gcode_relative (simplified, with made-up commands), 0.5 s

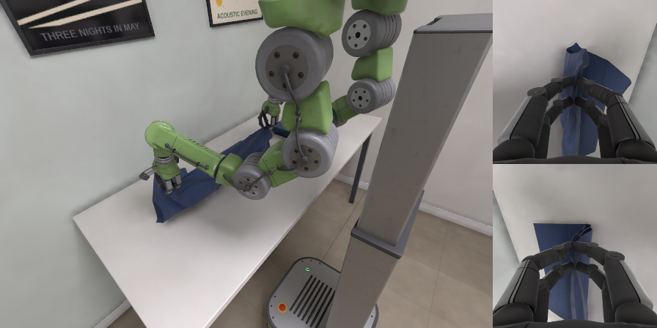R 534 -299 170, 31 0 -95, -95 1 -31, 0, tips 18 -8 144, 18 4 142, -18 8 143, -18 -8 144. L 536 301 171, 31 0 -95, 95 0 31, 0, tips 19 7 147, 18 -8 148, -18 -8 147, -18 7 147. Base. Camera -136 570 694, 57 -59 -57, -75 -65 -8

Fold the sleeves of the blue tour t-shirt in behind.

T1 G91 G1 X-48.8 Y0.5 Z-46.8
T2 G91 G1 X-49.0 Y0.1 Z-46.7
